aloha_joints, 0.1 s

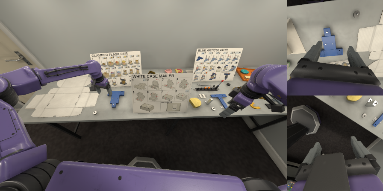R joints 150 89 44 118 -38 -127 29, 401 -400 254, 0 0 -100, 71 -71 0, 94. L joints 120 48 44 91 -45 -83 44, 544 313 149, -1 1 -100, 18 98 0, 78. Torso joints 816. Base. Head 4 52. Camera 125 5 675, 62 4 -79, 7 -100 0
[2.101, 0.840, 0.770, 1.583, -0.789, -1.441, 0.767, 0.83, 2.618, 1.556, 0.761, 2.061, -0.659, -2.212, 0.515, 1.00, 0.816, 0.000, 0.000, 0.000, 0.071, 0.905]

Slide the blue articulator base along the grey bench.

[1.955, 0.674, 0.786, 1.385, -0.762, -1.341, 0.877, 0.83, 2.618, 1.556, 0.761, 2.060, -0.657, -2.213, 0.514, 1.00, 0.815, 0.000, 0.000, 0.000, 0.071, 0.905]
